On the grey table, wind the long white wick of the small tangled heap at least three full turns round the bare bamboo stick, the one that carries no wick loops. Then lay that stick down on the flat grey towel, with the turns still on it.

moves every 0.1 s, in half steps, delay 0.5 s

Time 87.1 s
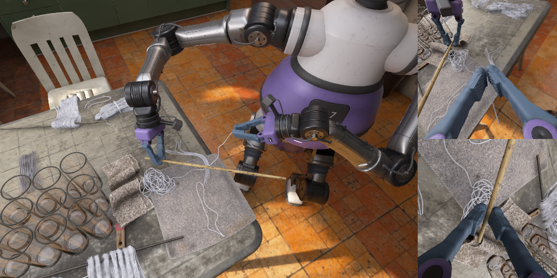C553 R464656345514590459462467414005e465613447 L520635359417548526530501595000e636647338

hold
hold
hold
hold
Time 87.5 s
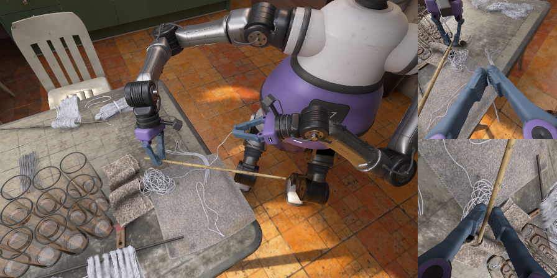C553 R464656345514590459462467414005e465613447 L520635359417548526530501595000e636647338

hold
hold
hold
hold
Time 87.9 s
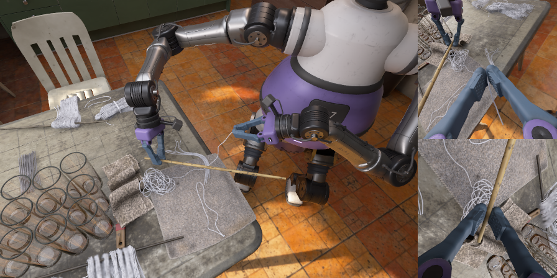C553 R464656345514590459462467414005e465613447 L520635359417548526530501595000e636647338

hold
hold
hold
hold
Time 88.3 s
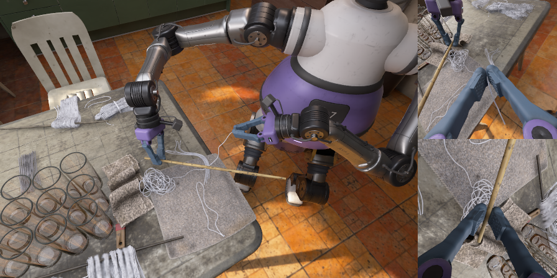C553 R464656345514590459462467414005e465613447 L520635359417548526530501595000e636647338

hold
hold
hold
hold
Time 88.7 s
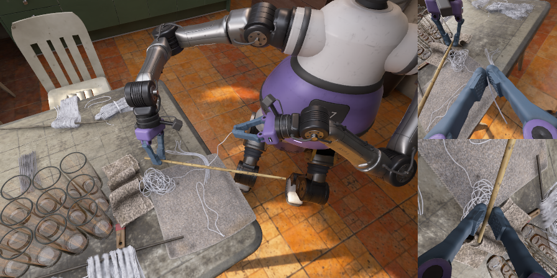C553 R464656345514590459462467414005e465613447 L520635359417548526530501595000e636647338

hold
hold
hold
hold
